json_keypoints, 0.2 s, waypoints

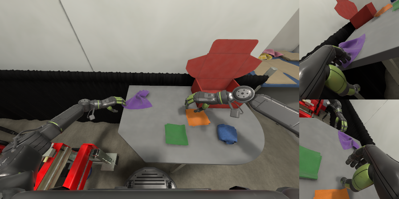R 437 -238 909, 11 24 -96, 40 88 26, 35, tips 15 22 124, 21 72 125, 4 72 125, -13 73 122, -28 75 109. L 549 214 771, 21 -50 -84, -35 77 -54, 67, tips 15 -6 124, 21 -88 126, 4 -88 125, -13 -88 122, -27 -88 109. Base. Head 0 48. Camera 100 -1 1360, 67 0 -74, 0 -100 0
{"right": {"points": [423.4, -266.6, 1024.7, 425.5, -262.0, 901.7, 447.7, -213.4, 916.3], "thumb": [14.8, 21.7, 124.3], "index": [21.0, 71.9, 125.1], "middle": [3.9, 72.3, 124.8], "ring": [-12.6, 72.7, 121.6], "little": [-27.9, 74.6, 109.3]}, "left": {"points": [523.4, 273.4, 872.1, 533.6, 247.5, 747.4, 564.0, 180.5, 794.4], "thumb": [14.8, -5.7, 123.9], "index": [21.1, -87.7, 125.6], "middle": [4.0, -88.2, 125.1], "ring": [-12.6, -88.4, 121.7], "little": [-27.1, -88.0, 109.1]}, "base": [0.0, 0.0, 0.000], "head": [-0.001, 0.837]}

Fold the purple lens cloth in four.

{"right": {"points": [423.6, -266.4, 1024.7, 425.7, -261.7, 901.7, 447.8, -213.3, 916.3], "thumb": [14.9, 22.2, 124.4], "index": [20.9, 71.4, 125.1], "middle": [4.0, 71.6, 124.7], "ring": [-12.6, 72.8, 121.6], "little": [-27.8, 74.8, 109.3]}, "left": {"points": [522.7, 276.5, 868.1, 534.2, 246.7, 746.9, 559.9, 190.7, 784.6], "thumb": [14.8, -10.2, 123.9], "index": [21.1, -85.2, 125.6], "middle": [4.0, -84.8, 125.1], "ring": [-12.6, -83.9, 121.7], "little": [-27.1, -85.5, 109.1]}}
